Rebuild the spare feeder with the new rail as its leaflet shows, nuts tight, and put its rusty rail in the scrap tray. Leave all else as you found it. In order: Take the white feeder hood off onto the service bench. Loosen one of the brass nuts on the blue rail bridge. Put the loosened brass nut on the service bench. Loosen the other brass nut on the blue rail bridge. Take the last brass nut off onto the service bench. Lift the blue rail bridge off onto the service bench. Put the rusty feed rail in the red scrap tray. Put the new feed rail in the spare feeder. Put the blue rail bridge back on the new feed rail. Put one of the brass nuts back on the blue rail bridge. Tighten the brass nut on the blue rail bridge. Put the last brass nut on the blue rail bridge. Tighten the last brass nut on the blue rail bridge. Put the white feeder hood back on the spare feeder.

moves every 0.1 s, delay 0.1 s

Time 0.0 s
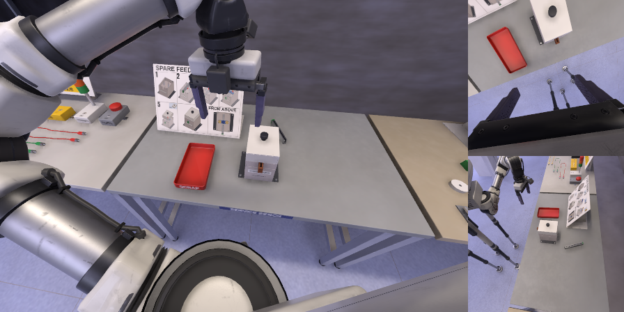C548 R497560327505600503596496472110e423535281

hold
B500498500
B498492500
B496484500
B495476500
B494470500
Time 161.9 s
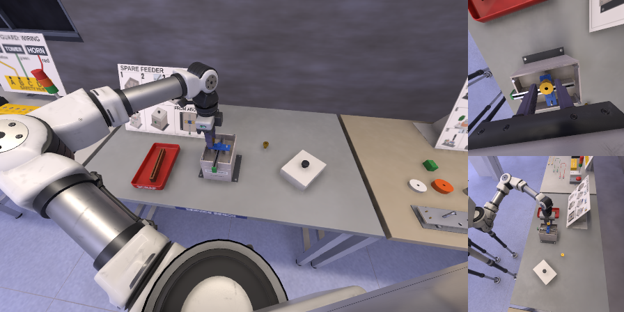C548 R479612364500600500504500600035e423548293

R500500500500466500500
R500500500500487500500
hold
hold
hold
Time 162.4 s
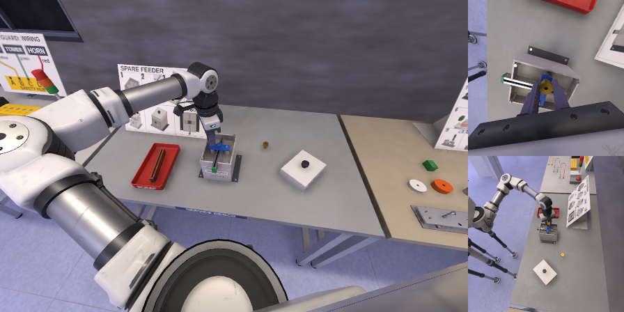C548 R479613364500600501464499593025e422549293

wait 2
R500500499499523500500
R500500499499546500500
R500500499500556500500
R500500499500557501500
R500500499500557501500
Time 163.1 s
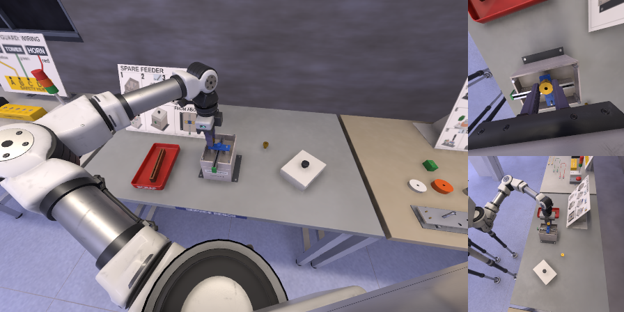C548 R479613364500600500526500597025e421552293

R500500499500557501500e497516503
R500500499500557500500
R500500499500557501500
R500500499500557501500
R499500499500557501500
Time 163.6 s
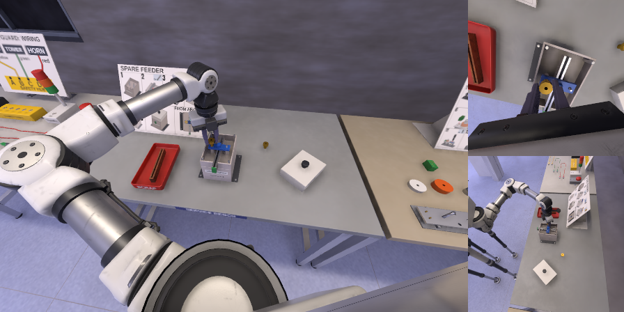C548 R479613364500600501596500527025e420560295

R499500499499557501500
R499500499499557501500
R499500499500557501500
R499500499500557501500
R499500499500557501500e500510502
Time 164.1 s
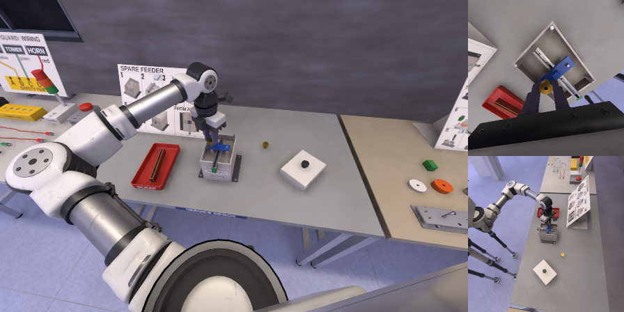C548 R479613364501600500572500431025e420565296

R499500499500554501500
R499500499500544501500
R499500499501534501500
R499500499501528501500
R499500499500527501500e500495499
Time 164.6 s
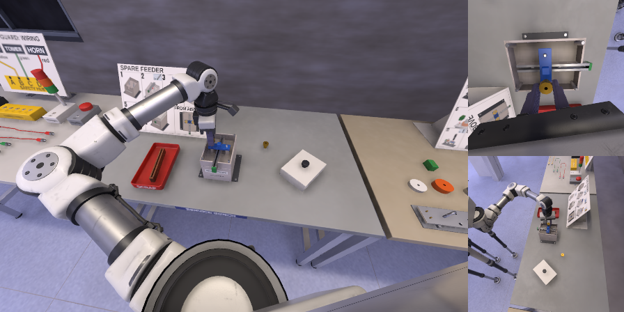C548 R479612364500600500500500400025e420568297

R499500499500527501500e500489498
R499500499500527501500
R499500499500527501500
R500500499500526500500
R500500499500520500500
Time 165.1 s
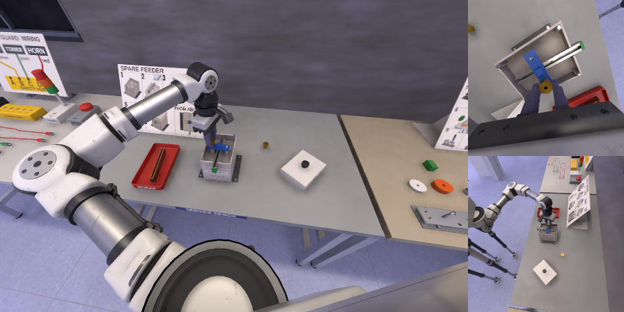C548 R479613364500600500454500411025e420567297

R500500499500514500500
R500500500500498500500
hold
hold
hold
